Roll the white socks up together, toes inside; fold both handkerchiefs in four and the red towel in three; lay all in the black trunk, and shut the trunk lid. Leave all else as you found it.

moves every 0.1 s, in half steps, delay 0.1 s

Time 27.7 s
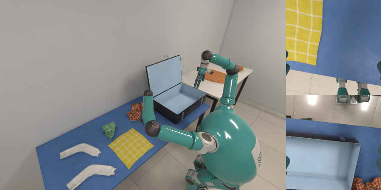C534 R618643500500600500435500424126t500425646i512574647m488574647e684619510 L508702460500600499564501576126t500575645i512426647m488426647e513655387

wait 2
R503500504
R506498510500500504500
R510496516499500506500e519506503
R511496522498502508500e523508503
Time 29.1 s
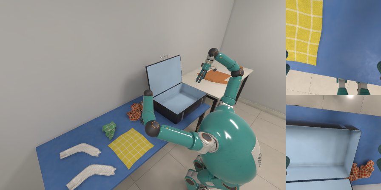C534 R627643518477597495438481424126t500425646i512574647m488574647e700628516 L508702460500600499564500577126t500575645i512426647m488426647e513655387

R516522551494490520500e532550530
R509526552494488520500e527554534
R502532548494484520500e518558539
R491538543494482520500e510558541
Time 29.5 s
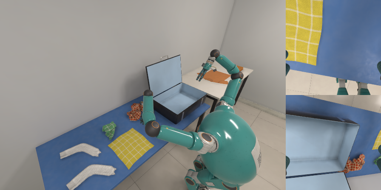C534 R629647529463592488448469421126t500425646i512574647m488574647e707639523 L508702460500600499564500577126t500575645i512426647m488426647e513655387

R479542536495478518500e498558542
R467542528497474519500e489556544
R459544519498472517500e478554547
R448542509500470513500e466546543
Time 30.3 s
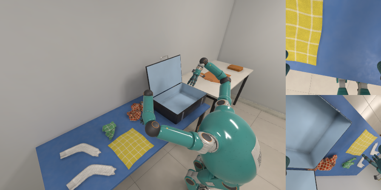C534 R608666534453581465499460408126t500425646i512574647m488574647e695663544 L508702461500600499564501577126t500575645i512426647m488426647e513655387

R426526457511462508500e432508526
R427522450514462507500e431498520
R431520446517462507500e434488513
R436520442517464507500e433482508
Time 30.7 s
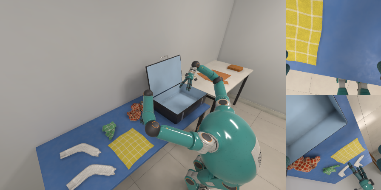C534 R594670525458582461524468408126t500425646i512574647m488574647e683663548 L508702461500600499564501577126t500575645i512426647m488426647e513655387

R443518441518464505500e435482504
R448516444518466505500e439478500
R455514447519470503500e446472495
R463512449519472503500e451468490
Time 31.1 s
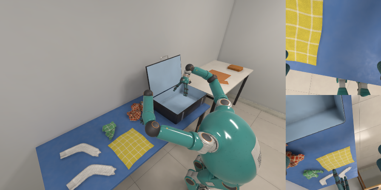C534 R582674513466586462549481415126t500425646i512574647m488574647e669659549 L508702460500600499564501577126t500575645i512426647m488426647e513655387

R470512453519474503500e458470489
R474512459517478502500e464470488
R479510467515480501500e468474488
R483510471513484500500e472478488
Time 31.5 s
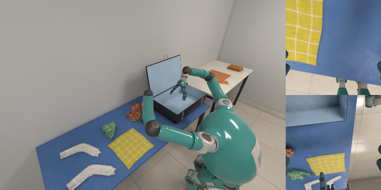C534 R576677502472591469565494425126t500425646i512574647m488574647e657651546 L508702460500600499564501577126t500575645i512426647m488426647e513655388

R487506477511488501500e479480489
R490506484509490500500e487482491
R495504488506492501500
hold
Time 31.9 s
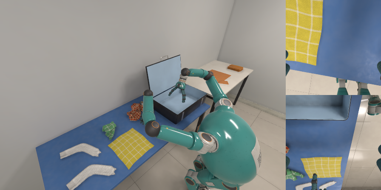C534 R574679499474593473571500430126t500425646i512574647m488574647e654647543 L508702460500600499564500577126t500575645i512426647m488426647e513655387

hold
R499500502501500498500t500501500i500499500m500499500 L502500501500496500500t500499500i500501500m500501500
R497506505505500496500t500509500i500491500m500491500 L510496503500480500500t500491500i500509500m500509500
R495510509507498495500t500512500i500488500m500488500 L519490503500464500500t500488500i500512500m500512500
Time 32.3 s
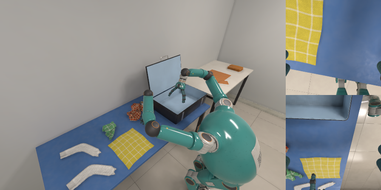C534 R573679499475593474572500430125t500428646i512570647m488570647e652647543 L509702461500600499559500580126t500572646i512429647m488429647e513655388

R496512512508498493500t500511499i500489499m500489499 L523488503500456500500t500489500i500511500m500511500
R495512513508498493500t500508499i500490499m500490499 L522488505500454500500t500492500i500511500m500511500
R494512512508498493500t500506500i500489500m500489500 L522490505500454500500t500494500i500511500m500511500
R494514512509498491500t500506500i500488500m500488500 L524490506500454500500t500494500i500511500m500511500
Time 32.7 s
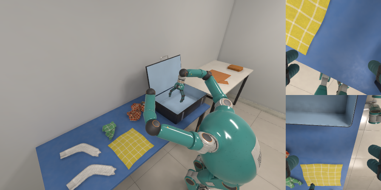C534 R573682501479596479573500431100t500440645i512557646m488557646e650647543 L513699462500600499534501594100t500560646i512443647m488443647e513653388

R496512512509498491500t500506500i500488500m500488500 L524490506500454500500t500494500i500511500m500511500
R496512512508498493500t500507500i500488500m500488500 L522488505500454500500t500493500i500511500m500511500
R494512511508498493500t500508500i500488500m500488500 L523488503501452498500t500492500i500511500m500511500e508480502
R494512512509498491500t500509500i500488500m500488500 L523488503501452498500t500492500i500511500m500511500
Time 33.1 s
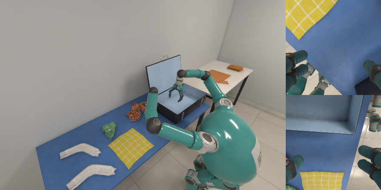C534 R572685504486598484574500433078t500448646i512543647m488543647e646647542 L518697463500600500500500600079t500553646i512456647m488456647e514651389

R495512513509498491500t500509500i500488500m500488500 L521488504500454500500t500491500i500512500m500512500
R496514512510498494500t500509500i500495500m500495500 L522490505500454500500t500491500i500511500m500511500
R495512513510498494500t500509500i500495500m500495500 L524490506500454500500t500491500i500505500m500505500
R494512511508498493500t500512500i500496500m500496500 L524490506500454500500t500489500i500504500m500504500
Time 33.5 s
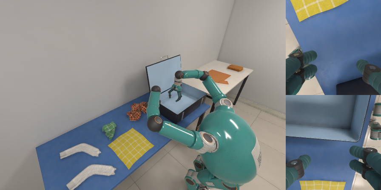C534 R571687507491599491575501434056t500459646i512532647m488532647e643646541 L523695463500600500465500594055t500542646i512469647m488469647e516647390

R494512511509498491500t500501500i500499500m500499500 L522488505500454500500t500489500
R494512512509498491500t500509498i500491498m500491498 L523488503501454498500t500492498i500509498m500509498
R494512512508498493500t500504500i500499500m500499500 L523488503501454498500t500497499i500501499m500501499
R496512512508498493500t500505500 L521490504500456500500t500498500i500499500m500499500
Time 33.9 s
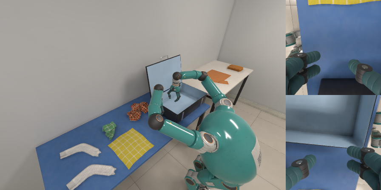C534 R570690510498600497576500435041t500468645i512526646m488526646e639646539 L528692465500600500435500576038t500530645i512475646m488475646e517645391

Rt500507499i500497500m500497500 L512494502500472500500
R499502502t500501500i500501500m500501500
L500500500
Rt500498501
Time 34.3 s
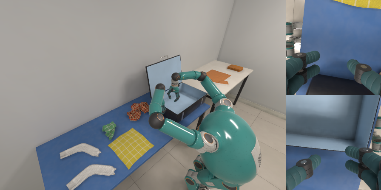C534 R569691511500600500576500435038t500471645i512527646m488527646e637647538 L530691465500600500424500565039t500529646i512472647m488472647e518643392

hold
B500501500
B501502500
B501504499
B501506499
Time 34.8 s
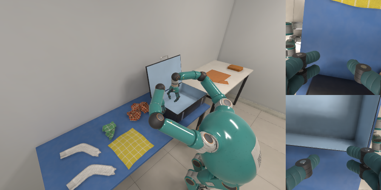C534 R569691511500600500576500435039t500471646i512527646m488527646e636647538 L530691465500600500424500565039t500529646i512472647m488472647e518643392

B501508499
B502510499
B503512499
B503513499
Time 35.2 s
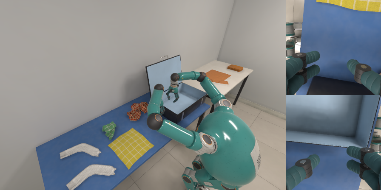C534 R566691508500600500576500435039t500471646i512527646m488527646e633647535 L527691462500600500424500565039t500529646i512472647m488472647e514643389

B503515498
B503516498
B504518498
B504519498
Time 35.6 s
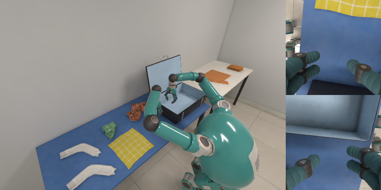C534 R561691504500600500576500435039t500471646i512527646m488527646e628647531 L521691459500600500424500565039t500529646i512472647m488472647e508643386

B505521498
B505523498
B505524497
B505526497
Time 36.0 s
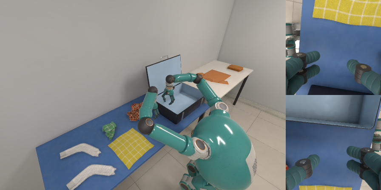C534 R554691500500600500575500434039t500471646i512527646m488527646e623647527 L515691454500600500425500566039t500529646i512472647m488472647e503643382

B506527497
B506528497
B507529497
B507531496
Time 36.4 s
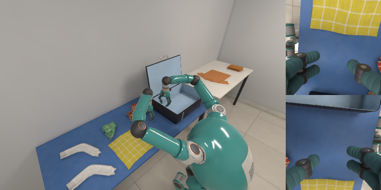C534 R545691493500600500575500434039t500471646i512527646m488527646e615647520 L506691448500600500425500567039t500529646i512472647m488472647e493643376

B507532496
B507533496
B507534497
B507535496
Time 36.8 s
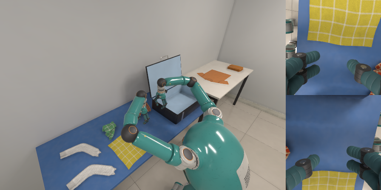C534 R535691485500600500574500433039t500471646i512527646m488527646e605647512 L495691441500600500426500567039t500529646i512472647m488472647e481643370

B508536496
B508537496
B508538496
B509538496
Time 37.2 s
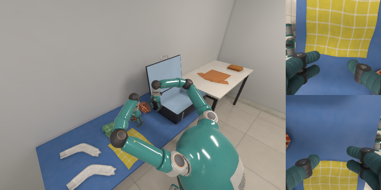C534 R523691477500600500573500432039t500471646i512527646m488527646e593647503 L482691433500600500427500568039t500529646i512472647m488472647e468643362

B509539496
B509539495
B508540495
B508540496
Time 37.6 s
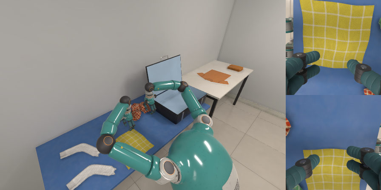C534 R510691468500600500572500431039t500471646i512527646m488527646e581647493 L468691425500600500428500569039t500529646i512472647m488472647e454643354

B509541496
B509541495
B509541495
B509541495
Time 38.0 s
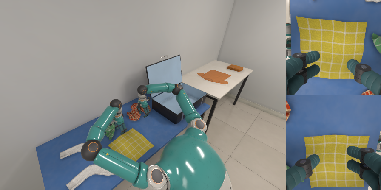C534 R495691458500600500571500430039t500471646i512527646m488527646e564647480 L452691415500600500429500570039t500529646i512472647m488472647e435643343

B509542496
B509542496
B509541495
B509541495
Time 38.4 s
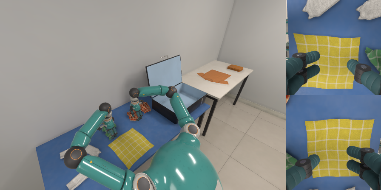C534 R481691449500600500570500429039t500471646i512527646m488527646e550647470 L438691407500600500430500571039t500529646i512472647m488472647e419643335

B509540496
B509540496
B509540495
B508539495
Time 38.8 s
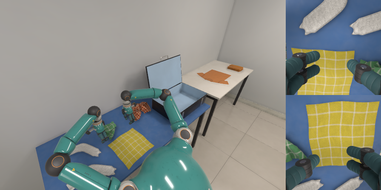C534 R469691441500600500569500428039t500471646i512527646m488527646e540647463 L425691400500600500431500572039t500529646i512472647m488472647e408643329

B508539496
B508538496
B508537496
B508537496
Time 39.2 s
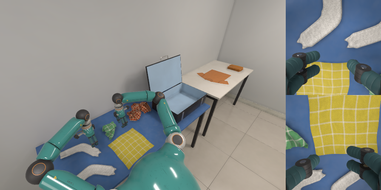C534 R456691433500600500568500427039t500471646i512527646m488527646e527647454 L412691392500600500432500573039t500529646i512472647m488472647e393643322

B508536496
B508535496
B507534496
B507533496
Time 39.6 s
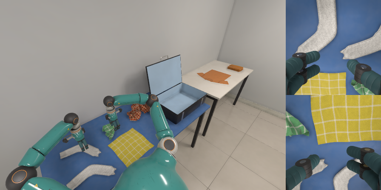C534 R443691426500600500568500426039t500471646i512527646m488527646e515647446 L399691385500600500433500574039t500529646i512472647m488472647e379643315

B507531497
B507530497
B506529497
B506528497
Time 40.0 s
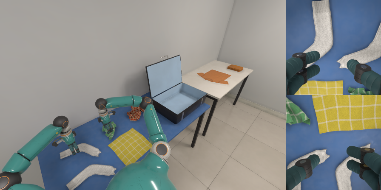C534 R431691419500600500567500425039t500471646i512527646m488527646e502647437 L386691379500600500433500575039t500529646i512472647m488472647e364643308

B506527497
B505526497
B505524497
B505522497
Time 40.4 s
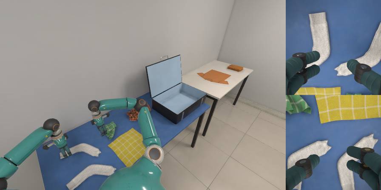C534 R423691414500600500566500425039t500471646i512527646m488527646e495647432 L378691375500600500434500575039t500529646i512472647m488472647e356643305

B505520498
B504519498
B504518498
B503516498
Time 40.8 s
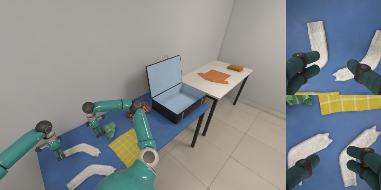C534 R416691411500600500566500424039t500471646i512527646m488527646e488647428 L371691371500600500435500576039t500529646i512472647m488472647e348643301

B503514498
B503513499
B502511499
B502509499
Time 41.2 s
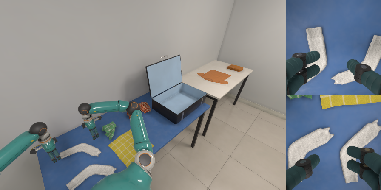C534 R410691408500600500565500424039t500471646i512527646m488527646e482647424 L365691368500600500435500576039t500529646i512472647m488472647e342643298

B502508499
B501506499
B501504500
hold
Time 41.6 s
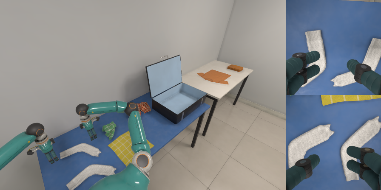C534 R408691406500600500565500424039t500471646i512527646m488527646e479647423 L363691367500600500435500576039t500529646i512472647m488472647e339643297

hold
hold
hold
hold
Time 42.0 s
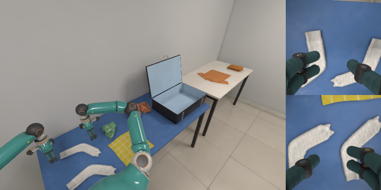C534 R408691407500600500565500424039t500471646i512527646m488527646e479647423 L363691367500600500435500576039t500529646i512472647m488472647e339643297

R512526481500514500500 L515526497500496500500
R523552465500530500500 L530552495500494500500
R527562458500536500500 L537562494500494500500
R527562458500536500500 L538562493500492500500
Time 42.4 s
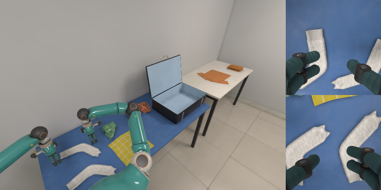C534 R411698401500600500554500416039t500471646i512527646m488527646e481648424 L367698367500600500433500574039t500529646i512472647m488472647e338645298

R527562458500536500500 L536562492500492500500
R528562456500536500500 L535562493500492500500
R528562456499536502500 L535562493500494500500
R527562458499538502500e501506503 L537562494499494497500e501512519
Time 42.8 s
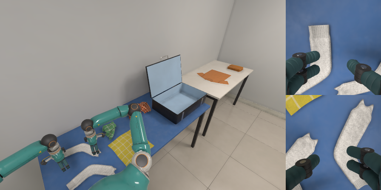C534 R418713391500600500526500404039t500471646i512527646m488527646e483651426 L375713365499600500428499570039t500529646i512472647m488472647e337649301

R527560458500538500500 L537562494499492497500
R527560458500536500500 L535560493500492500500
R527562458500536500500 L536562492500492500500
R524558458499534502500 L535556493500494500500
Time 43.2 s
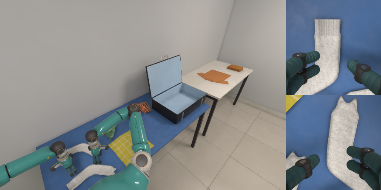C534 R424727381500600500499500400039t500471646i512527646m488527646e481653426 L383727363500600500424500565039t500529646i512472647m488472647e338653307

R516536474499522502500 L521536495500496500500
hold
L500500500
hold
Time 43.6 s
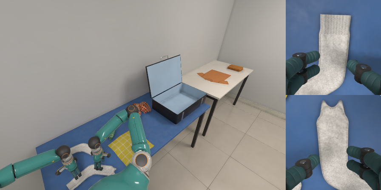C534 R426731378500600500489500401039t500471646i512527646m488527646e480655427 L386731363500600500423500564039t500529646i512472647m488472647e338655309

hold
hold
R500530500 L500530500
R500560500 L500560500
R500566500 L500568500
